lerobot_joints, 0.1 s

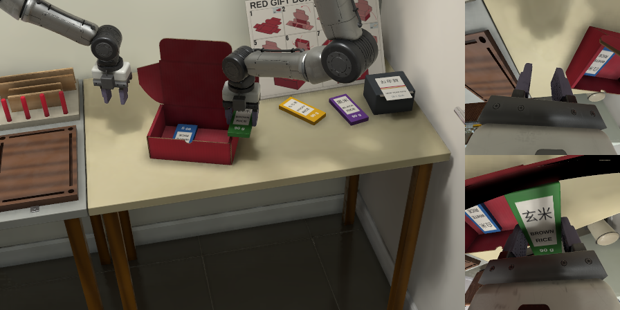R joints -16 27 -58 104 0 -73 64, 103 -113 113, 0 0 -100, -3 -100 0, 59. L joints 13 52 -92 112 13 -61 83, 129 245 142, 0 1 -100, -3 -100 -1, 36. Torso joints 712. Base. Camera -1354 -324 1216, 76 13 -64, 14 -99 -3
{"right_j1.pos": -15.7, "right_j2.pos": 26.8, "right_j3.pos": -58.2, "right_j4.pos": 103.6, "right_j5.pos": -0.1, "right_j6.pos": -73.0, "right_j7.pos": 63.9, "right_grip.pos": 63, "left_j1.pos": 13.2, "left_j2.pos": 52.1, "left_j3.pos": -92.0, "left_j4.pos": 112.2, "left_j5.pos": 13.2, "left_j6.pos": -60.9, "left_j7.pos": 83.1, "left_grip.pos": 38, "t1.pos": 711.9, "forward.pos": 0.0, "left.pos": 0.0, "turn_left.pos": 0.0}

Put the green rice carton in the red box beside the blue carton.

{"right_j1.pos": -13.2, "right_j2.pos": 18.2, "right_j3.pos": -61.1, "right_j4.pos": 98.4, "right_j5.pos": -3.0, "right_j6.pos": -76.4, "right_j7.pos": 65.4, "right_grip.pos": 58, "left_j1.pos": 13.1, "left_j2.pos": 52.1, "left_j3.pos": -92.0, "left_j4.pos": 112.3, "left_j5.pos": 13.2, "left_j6.pos": -60.8, "left_j7.pos": 83.1, "left_grip.pos": 38, "t1.pos": 711.8, "forward.pos": 0.0, "left.pos": 0.1, "turn_left.pos": 0.0}
